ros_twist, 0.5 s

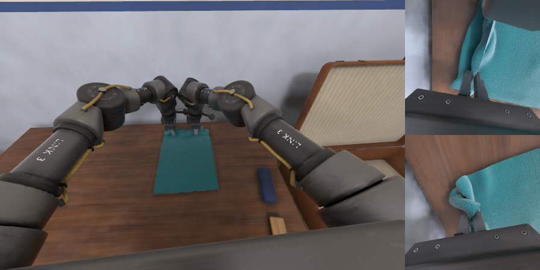R 653 -24 143, 6 0 -100, -100 6 -6, 8. L 661 104 143, 6 -1 -100, -100 6 -6, 8. Base. Head -6 49. Camera 128 -8 710, 66 -7 -75, -10 -100 0

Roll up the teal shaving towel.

right_twist: {linear: {x: -0.001, y: 0.000, z: 0.002}, angular: {x: -0.01, y: -0.10, z: 0.00}}
right_gripper: {position: 0.006}
left_twist: {linear: {x: -0.001, y: 0.002, z: 0.002}, angular: {x: 0.00, y: -0.12, z: 0.00}}
left_gripper: {position: 0.005}
cmd_vel: {linear: {x: 0.000, y: 0.000}, angular: {z: 0.000}}
head: {pan: 0.00, tilt: 0.00}
